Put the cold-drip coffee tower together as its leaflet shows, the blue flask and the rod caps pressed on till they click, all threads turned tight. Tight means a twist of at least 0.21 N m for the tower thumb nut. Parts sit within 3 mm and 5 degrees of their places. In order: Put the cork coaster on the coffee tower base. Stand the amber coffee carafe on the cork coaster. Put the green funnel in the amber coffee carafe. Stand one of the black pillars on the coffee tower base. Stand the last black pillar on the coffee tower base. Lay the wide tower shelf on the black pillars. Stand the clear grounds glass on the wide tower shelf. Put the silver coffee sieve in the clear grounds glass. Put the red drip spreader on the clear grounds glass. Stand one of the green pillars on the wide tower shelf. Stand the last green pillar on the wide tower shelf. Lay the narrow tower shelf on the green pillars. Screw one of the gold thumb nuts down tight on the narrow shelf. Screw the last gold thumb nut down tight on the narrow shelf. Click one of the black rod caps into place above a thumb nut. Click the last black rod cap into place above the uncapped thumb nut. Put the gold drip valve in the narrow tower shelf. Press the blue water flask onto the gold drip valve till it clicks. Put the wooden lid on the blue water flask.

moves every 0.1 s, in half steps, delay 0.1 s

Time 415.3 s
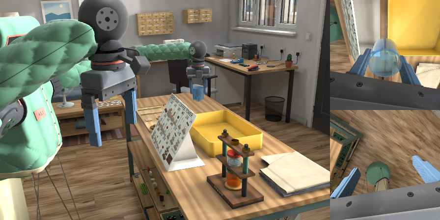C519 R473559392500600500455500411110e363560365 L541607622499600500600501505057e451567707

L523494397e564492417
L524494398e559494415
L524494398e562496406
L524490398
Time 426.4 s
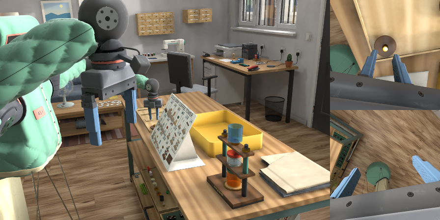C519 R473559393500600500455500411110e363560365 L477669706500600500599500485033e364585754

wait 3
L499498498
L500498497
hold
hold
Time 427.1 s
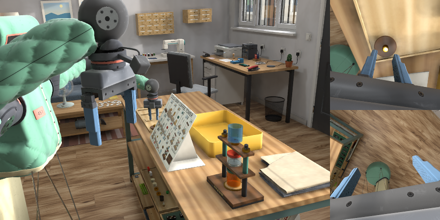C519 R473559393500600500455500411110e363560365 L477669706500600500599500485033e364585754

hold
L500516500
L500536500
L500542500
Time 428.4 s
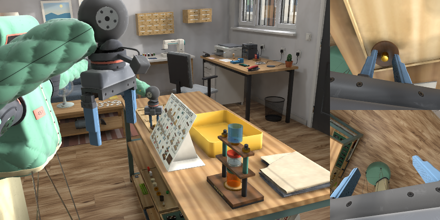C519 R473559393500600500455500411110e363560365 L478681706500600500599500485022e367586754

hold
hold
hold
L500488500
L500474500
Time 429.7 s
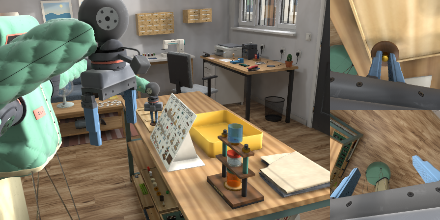C519 R473559393500600500455500411110e363560365 L478674706500600500599500485014e366585754

L502440487
L509414477
L514404467
L517396462
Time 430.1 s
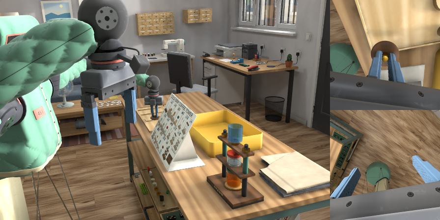C519 R473559393500600500455500411110e363560365 L480658701500600500599500485014e366584754

L518392459
L519398460
L519396460
L516396460
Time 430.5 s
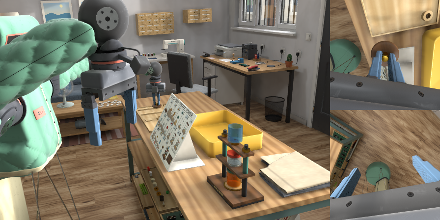C519 R473559393500600500455500411110e363560365 L484636692500600500599500485014e373583753

Re507494502 L518396459e555484487
L521400456
L524404451
L529422436
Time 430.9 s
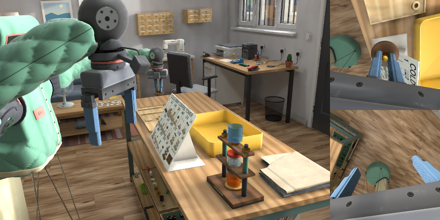C519 R473559393500600500455500411110e363560365 L489614682500600500599500485014e384580750

L538438421
L543464408
L545484402e601488459
L547492400
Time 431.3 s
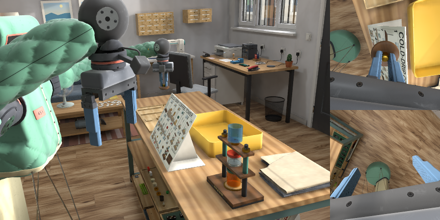C519 R473559393500600500455500411110e363560365 L499606663500600500599500485014e404577743

L545492402
L545494402
L547496400
L545496402
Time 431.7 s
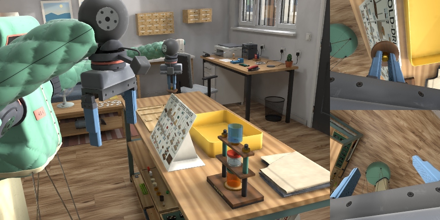C519 R473559392500600500455500411110e363560365 L509605641500600500599500485014e425576732

L547496400e595490427
L546494403
L546492403
L546494403
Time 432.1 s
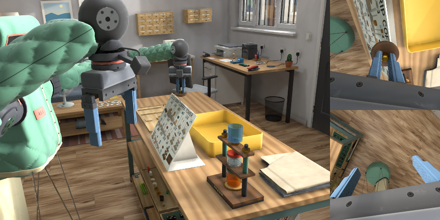C519 R473559392500600500455500411110e363560365 L520604619500600500599500485014e443574717

L545494402
L547494400
L545494402e573490404
L545494402e568490403
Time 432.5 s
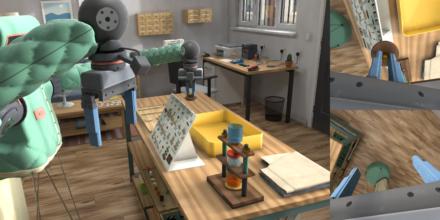C519 R473559392500600500455500411110e363560365 L531604597499600500599501485014e458572699

L545494402e565492398
L546494403
L546494406
L547492400
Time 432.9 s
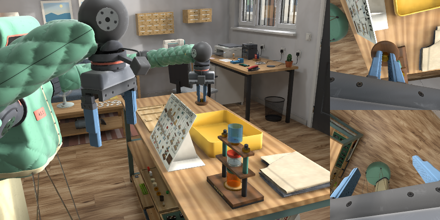C519 R473559392500600500455500411110e363560365 L541603575499600500599501485014e471570678

L546492403
L546494403
L547494400
L546496403
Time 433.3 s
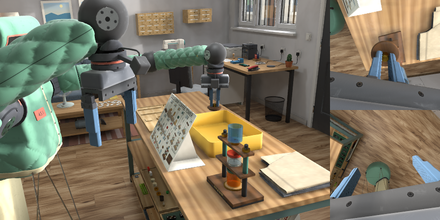C519 R473559392500600500455500411110e363560365 L552602553499600500599501485014e479568655

L545498404
L541500413
L536502425
L527508443
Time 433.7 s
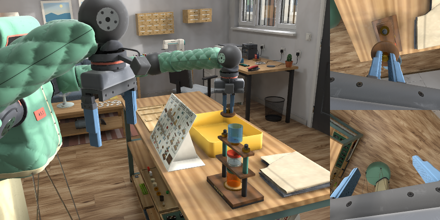C519 R473559392500600500455500411110e363560365 L561603533499600500599501485014e483567632

L517512462
L510514481
L504512492
L500504497
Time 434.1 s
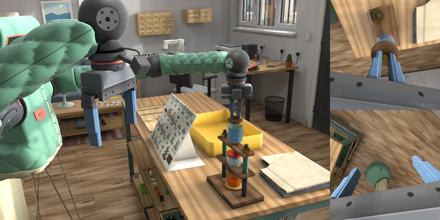C519 R473559392500600500455500411110e363560365 L565606527500600500599500485014e484568625

L498498501
hold
hold
hold
hold
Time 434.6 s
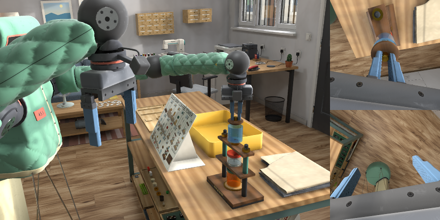C519 R473559392500600500455500411110e363560365 L565606527500600500599500485014e484568624

hold
L497496505
hold
hold
hold
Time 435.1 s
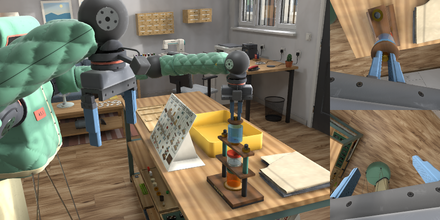C519 R473559392500600500455500411110e363560365 L565606527500600500599500485014e484568625

L496502501
L496508501
L497512503
L497508503
L497506503
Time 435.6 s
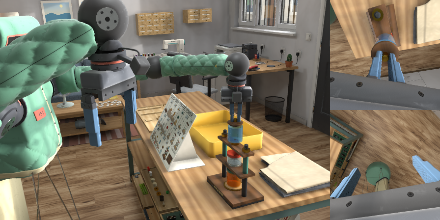C519 R473559392500600500455500411110e363560365 L565609527500600500599500485014e484570625

L497506503
L497508503
L497508503
hold
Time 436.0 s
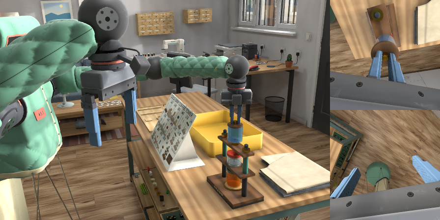C519 R473559392500600500455500411110e363560365 L565611527500600500599500485014e484571625

hold
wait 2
L497500503500500500511
hold
hold
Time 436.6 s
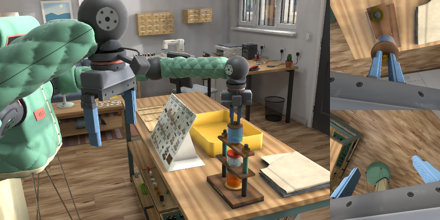C519 R473559392500600500455500411110e363560365 L564612527500600500599500485025e484571626

hold
hold
L497494503
hold
hold
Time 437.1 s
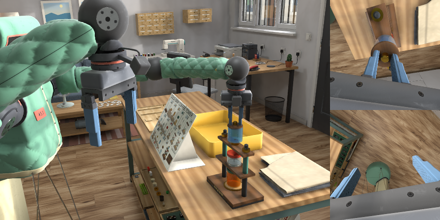C519 R473559392500600500455500411110e363560365 L564612527500600500599500485025e484571626

hold
L498472501500500500540
L496446495
L492426475
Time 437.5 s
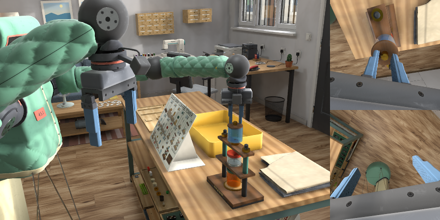C519 R473559392500600500455500411110e363560365 L565606527500600500599500485044e484568624

L489424449
L485436426
L483454415
L485468421
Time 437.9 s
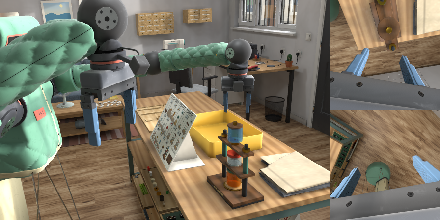C519 R473559392500600500455500411110e363560365 L562593511500600500599500485065e482560609

L487472435
L488478455
L491484474
L495492491
